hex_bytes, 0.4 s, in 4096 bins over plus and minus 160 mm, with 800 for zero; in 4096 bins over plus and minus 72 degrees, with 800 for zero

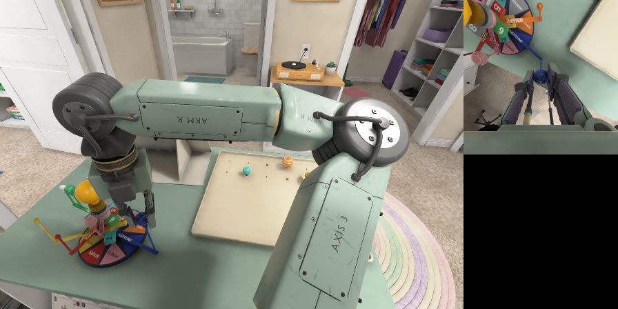R -185 366 269, -1 100 2, 95 1 32, 25. Base. Camera 531, 0 61 79, 100 0 0

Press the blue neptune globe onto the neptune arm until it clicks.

8327FB81981083B807DF2800800800
